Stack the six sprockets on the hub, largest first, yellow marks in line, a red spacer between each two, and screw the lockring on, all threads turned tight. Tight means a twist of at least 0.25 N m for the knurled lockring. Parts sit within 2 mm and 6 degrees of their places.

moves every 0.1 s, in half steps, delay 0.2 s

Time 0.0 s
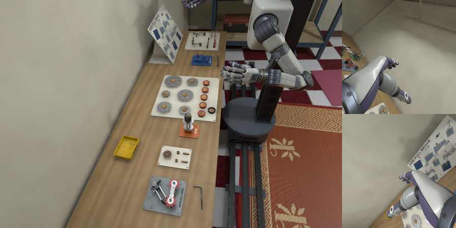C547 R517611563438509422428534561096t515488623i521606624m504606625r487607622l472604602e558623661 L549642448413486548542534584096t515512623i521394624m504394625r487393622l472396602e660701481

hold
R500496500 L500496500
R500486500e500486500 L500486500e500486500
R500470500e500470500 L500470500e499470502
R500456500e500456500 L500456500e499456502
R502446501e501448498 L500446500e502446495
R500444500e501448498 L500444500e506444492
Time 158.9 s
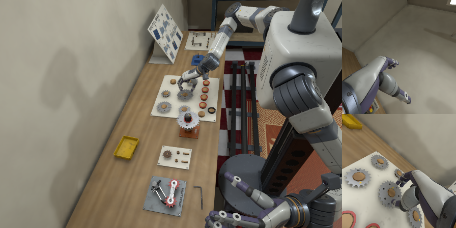C547 R501707488492600500402492517049t515515624i524579625m507579625r490541566l479539560e574630548 L515610293414486549542534584096t515512623i521394624m504394625r487393622l472396602e627669325

R494500499
hold
hold
hold
hold
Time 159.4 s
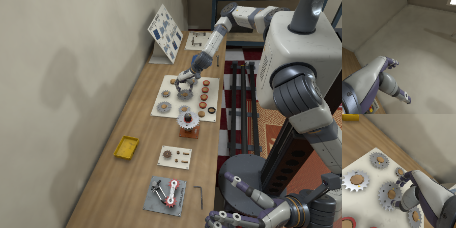C547 R499707487500600500402500520050t515514624i524579625m507579625r490541566l479539560e570630547 L515610293414486549542534584096t515512623i521394624m504394625r487393622l472396602e627669325

hold
Re513520499
Re525538498
Re532548497
Re531548494
Re530548492
Re530550487
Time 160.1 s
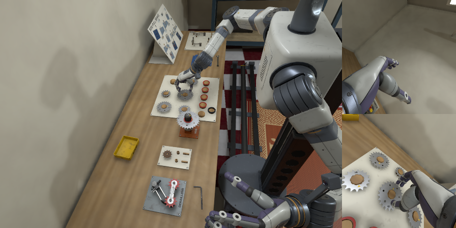C547 R499707487500600500402500520050t515514624i524579625m507579625r490541566l479539560e575638546 L515610293414486549542534584096t515512623i521394624m504394625r487393622l472396602e627669325

Re529550485
Re530552483
Re529552480
Re529554476
Re528554471
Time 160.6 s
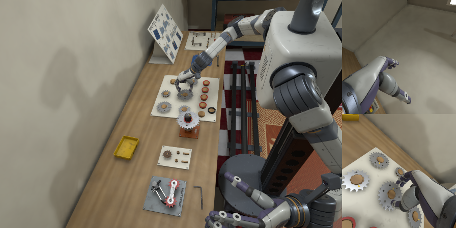C547 R499707487500600500402500520050t515514624i524579625m507579625r490541566l479539560e583651542 L515610293414486549542534584096t515512623i521394624m504394625r487393622l472396602e627669325

Re528556467
R500500500500500500500e528556462
Re528558458
R500504500500506500500e523554458
R500512500502516501500e513544462
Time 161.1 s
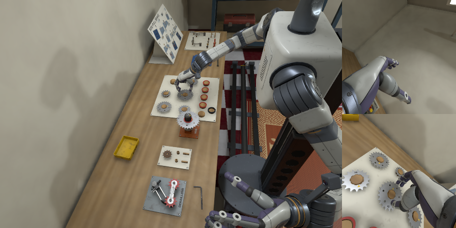C547 R499707487500600500402500520050t515514624i524579625m507579625r490541566l479539560e590665534 L515610293414486549542534584096t515512623i521394624m504394625r487393622l472396602e627669325

R500518500502526501500
R500520500502532501500
R500520500499532502500
R501520498499530502500
R500518500500522500500
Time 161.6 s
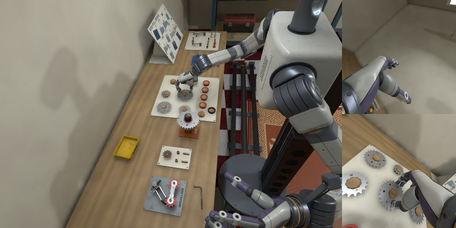C547 R499710488499600500407499538050t515514624i524579625m507579625r490541566l479539560e591674525 L515610293414486549542534584096t515512623i521394624m504394625r487393622l472396602e627669325

R500514500502512501500
R498510499
R500510500
R500508500
hold
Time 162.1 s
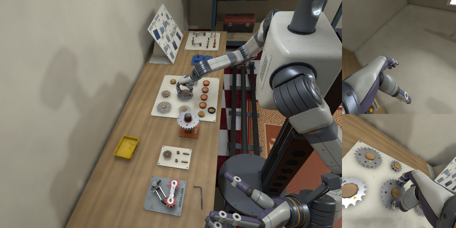C547 R499714487499600501413498549050t515514624i524579625m507579625r490541566l479539560e591677521 L515610293414486549542534584096t515512623i521394624m504394625r487393622l472396602e627669325

R500506500501494498500
R500506500501478498500
R500506500500452500500
R502508501500420500500
R504508502500396500500
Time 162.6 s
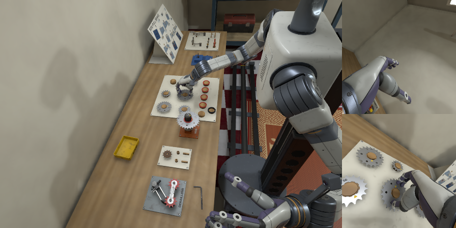C547 R499714487499600501409499541050t516514624i524579625m506579625r490541566l479539560e592674525 L515610293414486549542534584096t515512623i521394624m504394625r487393622l472396602e627669325

R503508503500386500500
R501508503498392499500e475402570
R500508504498404499500m500500501e461410553
R499508506500412500500t497500501e456428535
R501508507499416502500i499500501m500501501
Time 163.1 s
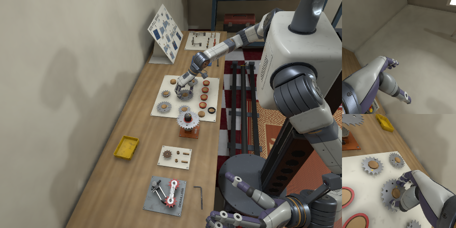C547 R499714486500600500406500465050t517514624i524580625m506579625r490541566l479539560e591657540 L516610293414486549542534584096t515512623i521394624m504394625r487393622l472396602e627669325

R502508505497416501500t497501500
R501508503498414499500
R499508502498404499500i500499499
R500508500498392499500t498499500
R500508500498386499500i501499499
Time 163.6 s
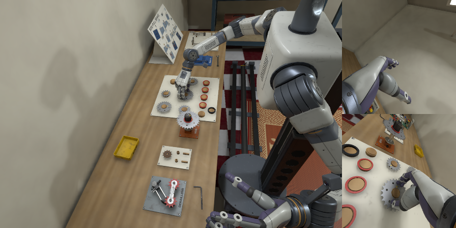C547 R500714487500600500462500408050t514515625i523580626m506579626r490541566l479539560e577648542 L516610293414486549542534584096t515512623i521394624m504394625r487393622l472396602e627669325

R500508500498382499500
R500508500500382500500e404496446
R498508499500386500500i500500501e408484447
R498506499499420497500
R499506502499462497500t498499500m500502500
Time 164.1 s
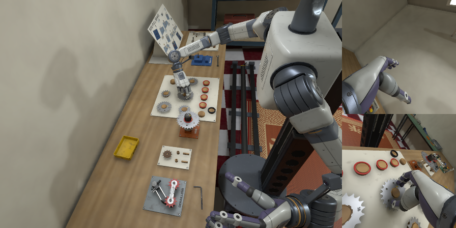C547 R500714487500600499555500416049t515515625i524579625m506579625r490541566l479539560e555648530 L516610293414486549542534584096t515512623i521394624m504394625r487393622l472396602e627669325

hold
hold
R500506500
R498502499m500499500
R498494499t500498500i500500499
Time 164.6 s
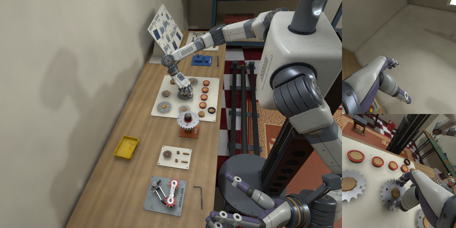C547 R500714487500600499575499433050t514515624i524579626m506580625r490541566l479539560e551647528 L516609293414486549542534584096t515512623i521394624m504394625r487393622l472396602e627669325

R500482500
R500470500t501499500
R500470500500516500500t501501500
R500482500500558500500t501501500i500500501
R502494501500596500500e572500550
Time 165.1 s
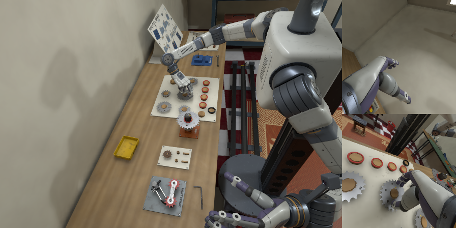C547 R500710487501600499574499433051t514513624i524579625m506579625r490541566l479539560e552646529 L515610293414486549542534584096t515512623i521394624m504394625r487393622l472396602e627669325

R503500503500614500500
R501500503500618500500
R500500500497618501500
R501500498499614502500e586482543
R501500498499602502500
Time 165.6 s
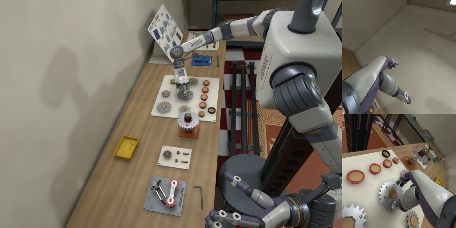C547 R500709488501600500499500400050t514514624i524579626m506579625r490541566l479539560e572646541 L515609293414486549542534584096t515512623i521394624m504394625r487393622l472396602e627669325

R501500498499594502500
R501500498499588502500e551510508
R502500496499586502500e552544491
R501500498499582502500e550570472
R500500500499558502500
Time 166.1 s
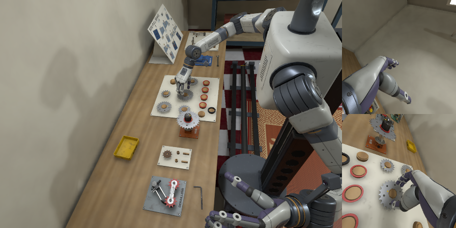C547 R500709487500600500424500435050t515514624i524579626m506579625r490541566l479539560e587646545 L515610293414486549542534584096t515512623i521394624m504394625r487393622l472396602e627669325

R499500502
R497500501500506500500
hold
hold
Rt500499500i500503500
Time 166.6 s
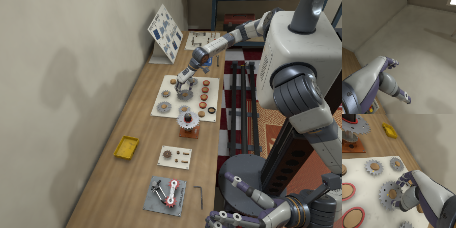C547 R500708487499600499407498463050t515514624i524579626m506579625r490541566l479539560e591653542 L515610293414486549542534584096t515512623i521394624m504394625r487393622l472396602e627669325

Rt500489501i500515498m500508500r500499504l500500501
Rt500472497i499532492m499522497r498507526l500499512
Rt500460488i498539486m498538490r495538547l497516538
Rt500465484i497533484m498536487r497573537l493557540
Rt500478485i498519489m499527486r499576511l490583509
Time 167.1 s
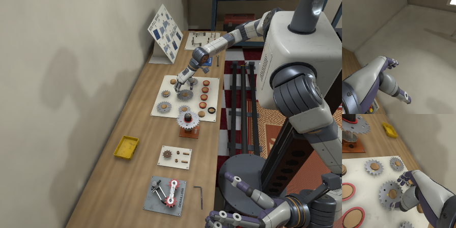C547 R500708487499600499407499463091t514494624i523604621m506596624r488542585l479537569e591653542 L515610293414486549542534584096t515512623i521394624m504394625r487393622l472396602e627669325

Rt501491492r500550491l492564486
Rt501496496l498530480
Rr500509495l500509490
R502502501501502498500t500502501i500498501m499500500r500501500l502501498
R504502500501506498500t500505503i500496502m500498501
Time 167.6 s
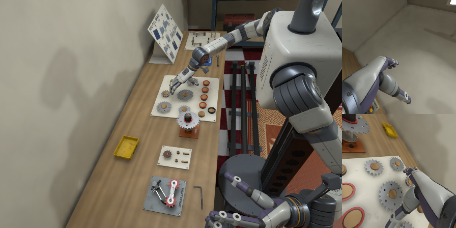C547 R500708487499600499407499463096t515464607i521629608m504630608r488628606l469623586e591653542 L515610293414486549542534584096t515512623i521394624m504394625r487393622l472396602e627669325

R507504499502508496500t500504504i500498502m500498503r500496504l501498503
R510504498500510496500t500503503i500498502m500499501r500497503
R510504498500510496500t500499500i500498502m500497503r500497503l501498502
R509504500500510496500t500502502i500496503m500495504r500497502
R509506500502510496500t500503503i500496504m500495504r500495504l501497504
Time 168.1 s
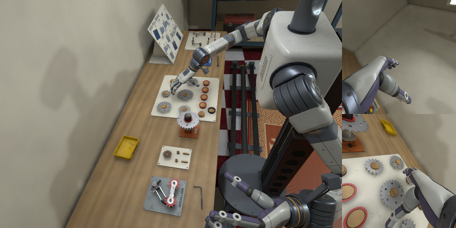C547 R501709487502600500405501468096t515469611i521626610m504628610r488626609l471621588e592654542 L515610293414486549542534584096t515512623i521394624m504394625r487393622l472396602e627669325

R509506500502510496500t500504503i500496504m500495504r500496503
R507504499502508496500i500497503
R504502500t500502501
Ri500497501
Ri500499500
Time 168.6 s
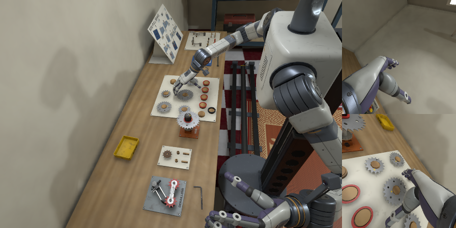C547 R503710487505600500403505476096t516472614i521621615m504621616r488621613l472616593e592655541 L515610293414486549542534584096t515512623i521394624m504394625r487393622l472396602e627669325

hold
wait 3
R496514498499500502500
R494530495498500504500
R494536495498500504500
R496532498
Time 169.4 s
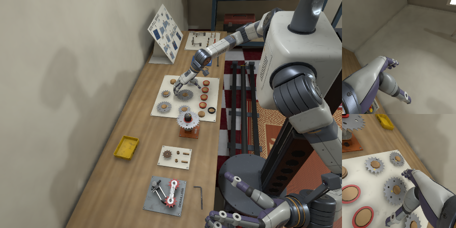C547 R503712487504600500403504476096t515473614i521619616m504621616r488621613l472616593e592657540 L515610293414486549542534584096t515512623i521394624m504394625r487393622l472396602e627669325

R500520500
R502512501
R504502500
R508500501
hold
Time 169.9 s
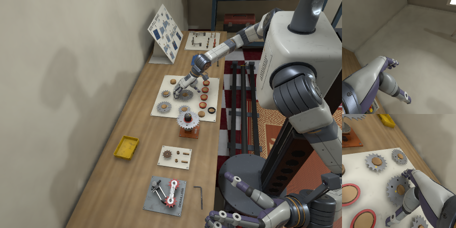C547 R503718486503600500403503476096t515473614i521619616m504621616r488621613l472616593e593658539 L515610293414486549542534584096t515512623i521394624m504394625r487393622l472396602e627669325

hold
hold
Rt500508505i500489507m500488507r500488508l500489509
Rt500512508m500488508
Ri500488507m500497502r500487506l500489507
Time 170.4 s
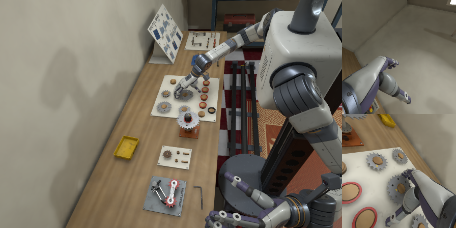C547 R504718487503600500403503476096t515475616i521617618m504618618r488618615l472613596e594658539 L515610293414486549542534584096t515512623i521394624m504394625r487393622l472396602e627669325

Rt500506503i500501499m500505496r500487502l500490506
Rt500513503i500502498r500500499l500490505
Rt500514502i500501498r500502500l500490504
Rt500509501i500501498r500504499l500495502
Rt499501500i500501498l500496501
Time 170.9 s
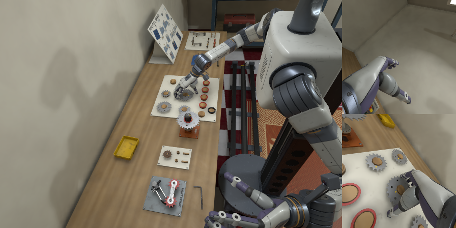C547 R503718486502600500403502476096t516495624i521613621m504619618r487611619l472593608e594658539 L515610293414486549542534584096t515512623i521394624m504394625r487393622l472396602e627669325

Rt499503500i500501498
Rt500506500i500501498
Ri500501498
Rt500504500i500501498
Rt500504500i500501498
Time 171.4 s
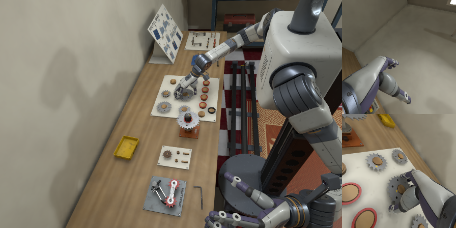C547 R503718486503600500403502476096t515502624i521613621m504619618r487613619l472589609e594658539 L515610293414486549542534584096t515512623i521394624m504394625r487393622l472396602e627669325

Rt500504500i500501498
Rt500500501i500493503m500499500l500516493
Rt500504501i500489505m500498501r500499500
Rt500505500
Rt500505500i500494502
Rt500504500m500499500
Ri500496502m500498501
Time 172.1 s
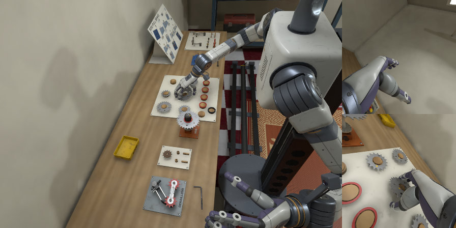C547 R504718487503600500403502476085t515510625i521604625m504617619r487612619l472604602e594658539 L515610293414486549542534584096t515512623i521394624m504394625r487393622l472396602e627669325

Rt500503500i500495502m500497502l500499501
hold
Rt500502500i500495502m500498501l500498501
Rt500503499i500494501m500497501l500498501
Rt500503499i500493501m500497501
Ri500493501m500496502l499500500
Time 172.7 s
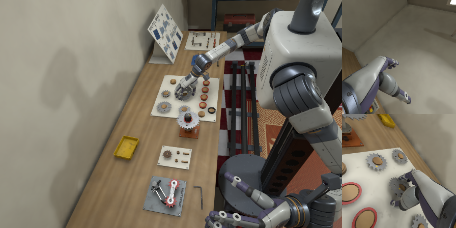C547 R503717486502600500403502476077t516515625i521602626m504613621r487612619l473600604e594658539 L515610293414486549542534584096t515512623i521394624m504394625r487393622l472396602e627669325

Ri500493500m500496502l499499500
Ri500492500m500496503l500499501
Ri499491500m500496502l500499501
Ri499490500m500495502l500499501
Ri499490500m500496501l500497501
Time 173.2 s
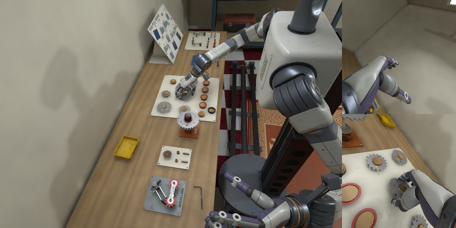C547 R503717486502600499403502476071t516517624i521598625m504607624r487612619l472597606e594658539 L515610293414486549542534584096t515512623i521394624m504394625r487393622l472396602e627669325

Ri500489501m500496501l500497501
Rt499490500i500488500m500481500r500482503l500494502
Ri500487501m500479500
Ri500487500m500479499
Ri500489500m500481499r500490500
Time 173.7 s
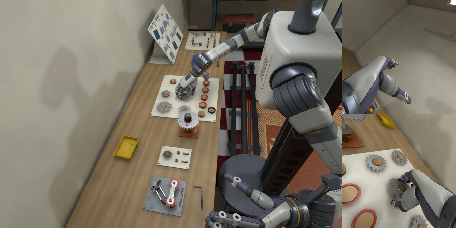C547 R503717486501600499403501476069t515512624i521592625m504600625r487601621l472591608e594658539 L515610293414486549542534584096t515512623i521394624m504394625r487393622l472396602e627669325

hold
Rt500498501i499494501m500484499r500497500
R511512505
R511510505t500495500i499501501m499490500r500505500l500503499
R509508504i499502501
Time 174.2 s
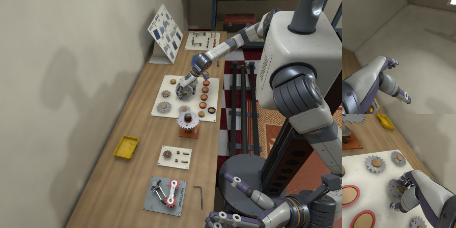C547 R502716486500600499403500476067t515505625i521586625m504590625r487588621l473589609e594658539 L515610293414486549542534584096t515512623i521394624m504394625r487393622l472396602e627669325

R505508502t500495500i500504501m500493501r500505500l500504499
R505506502i500504500m500494500
Ri500504499m500495500l500503499
R505504502i500503499m500496500
R505502502i500503500
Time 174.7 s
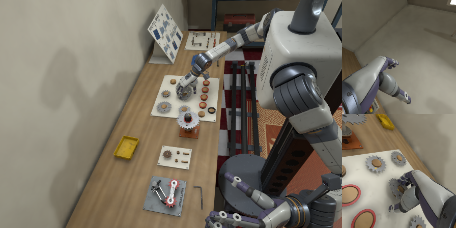C547 R503716486501600500403501476077t515499625i521592626m504591625r487595621l472595607e594658540 L515610293414486549542534584096t515512623i521394624m504394625r487393622l472396602e627669325

R505500502m500496501
R504500502m500496501
R503498503m500497501
R501498503m500497500
R502496501
R500494500i500499499m500498499
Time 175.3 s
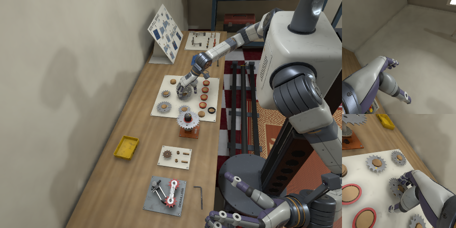C547 R504715486502600500403502476079t515499625i521595626m504592626r487595621l472595607e594657540 L515610293414486549542534584096t515512623i521394624m504394625r487393622l472396602e627669325

R500494500
R500496500m501500500
R502496501
R502496501m501501500
R500494500m500502500
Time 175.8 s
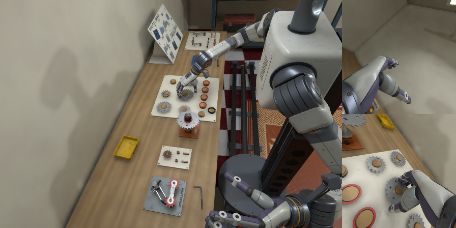C547 R504714486503600500403502476078t515499625i521594625m504591625r487595621l472595607e594657540 L515610293414486549542534584096t515512623i521394624m504394625r487393622l472396602e627669325

R500494500m499503500
R500494500
R500494500t500498500i500503501m500503500r500502500l500502499
R500490500
R500486500t500496500i500504500m500504500r500504500l500504498
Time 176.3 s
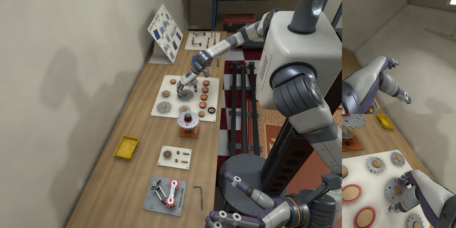C547 R504712486503600500403503476079t515499625i521594625m504594625r487595621l472595607e594656541 L515610293414486549542534584096t515512623i521394624m504394625r487393622l472396602e627669325

R500488500
Rt501495500i500504500m500505500r500505500l499505498
R498498499
R498498499t500496499i500504499m500505500r500505500l500504498
hold
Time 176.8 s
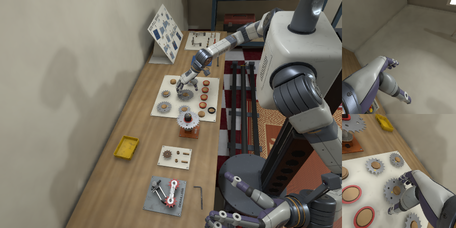C547 R504710486503600500403503476093t515493624i521601626m504600626r487601622l472600605e593655541 L515610293414486549542534584096t515512623i521394624m504394625r487393622l472396602e627669325

R500498500t500496499i500504499m500505500r501505500l500504498
R500496500
R499496502t500497499i500506498m500505498r500504498l500504497
Rt500496498i500504498
R500498500r500502499l500504498
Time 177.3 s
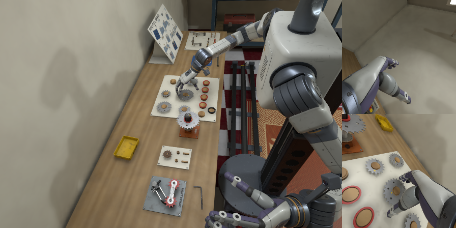C547 R504709486503600500403503476096t515488623i521605625m504606626r488607622l472604603e593655541 L515610293414486549542534584096t515512623i521394624m504394625r487393622l472396602e627669325

hold
hold
Rt500501500
hold
Rl500499500
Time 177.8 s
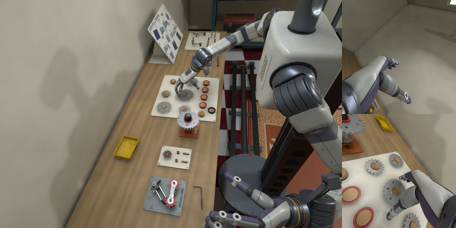C547 R504709486503600500403503476096t515484621i521605624m504610624r488610620l472608600e593655541 L515610293414486549542534584096t515512623i521394624m504394625r487393622l472396602e627669325

Rt501499500
Rt500499500
hold
hold
R498504499t500497499i500509496m500502499r500503498l500502499
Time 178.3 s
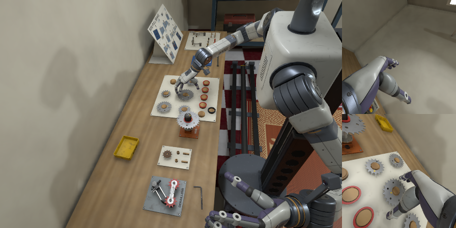C547 R504709486503600500403503476096t515485622i521605624m504610624r488610620l472607600e593655541 L515610293414486549542534584096t515512623i521394624m504394625r487393622l472396602e627669325

R498506499t500496497i500510495m500504497r500504497l500505497
R498508499501500498500t500495497i500506496m500505497r500504497
R497510501t500497498i501508496m500503498
R496510500501500498500t500496498i500505497m500504498r500504498l500503497
R496508498499500497500t500498499i500508495m500503498r500504498l500504497
R498508499t500495497i500508495m500505497r500505497l500505496
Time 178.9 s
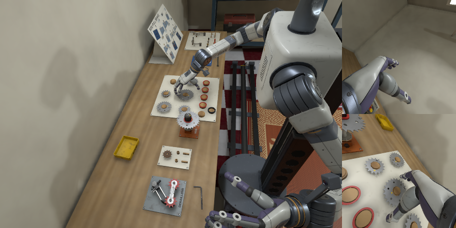C547 R503711486504600500403504476096t515479618i521611622m504615620r488615616l472612596e592656540 L515610293414486549542534584096t515512623i521394624m504394625r487393622l472396602e627669325

R498510499501500498500t500497498i501507495m500503498
R500516500t498497498i501508495m500502498r500502498
R498520499t500498499i500506496m500501499r500501499
R500524500i500505496
R500526500i500505496
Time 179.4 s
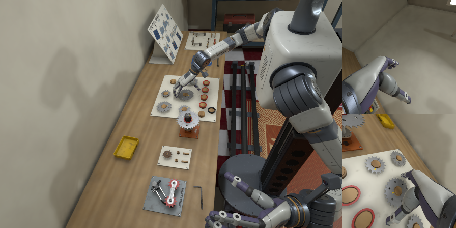C547 R503714486505600500403505476096t514474616i521617619m504620617r487620613l472617593e592657539 L515610293414486549542534584096t515512623i521394624m504394625r487393622l472396602e627669325

R502520501t500500499i500505496
Ri500505496
R504502502i501504496
R505500502i501504496
R505500502t500508505i500476507m500488507r500488508l500489509
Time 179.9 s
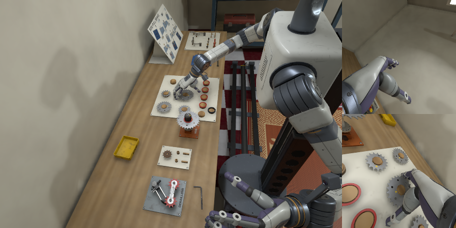C547 R503718486505600500403505476096t515474615i521618618m504620617r487621613l472617593e592659538 L515610293414486549542534584096t515512623i521394624m504394625r487393622l472396602e627669325

Rt500512507
Rt500510506i500492503m500488506r500487506l500489508
Rt500506504i499501500m500502499r500487502l501488507
R509502504t500504502i499503499r501500500
Rt500513503r501502500l500491504
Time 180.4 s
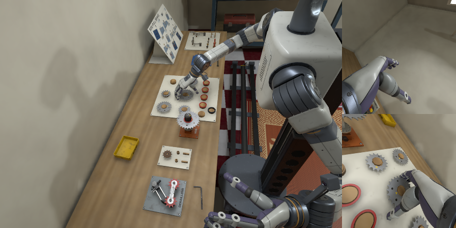C547 R503718486505600500403505476096t515485621i522610622m504610623r487608620l472604602e592659539 L515610293414487549542534584096t515512623i521394624m504394625r487393622l472396602e627669325

Rt500512502r501503499l500491504
Rt500507501l500498501
Rt500510500i499497501l500496501
Rt500502500i499495502m500498500l500513494
Rt500504501i499493503m500497501
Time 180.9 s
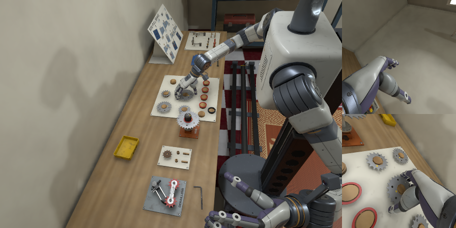C547 R503718486505600500403505476096t515500625i522614620m504614621r487612619l472591608e593658539 L515610293414486549542534584096t515512623i521394624m504394625r487393622l472396602e627669325

Rt500503501i499492503m500497501
hold
Rt500503500
hold
hold
hold
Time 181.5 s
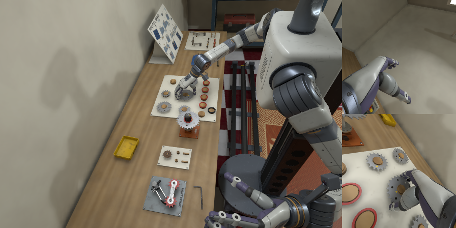C547 R503718486505600500403505476093t515504625i522612621m504613622r487612619l472604602e593658539 L515610293414486549542534584096t515512623i521394624m504394625r487393622l472396602e627669325

hold
R502500501t500508501i499490504m500496501r500499501
R500500500t501518500i499486504m500494501r500497501
Rt501519500i499485505m500494501
R500502500t501520499m501494501r500497501
hold
Rr501498501
Rt500520499
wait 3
R497500501
R497498501
hold
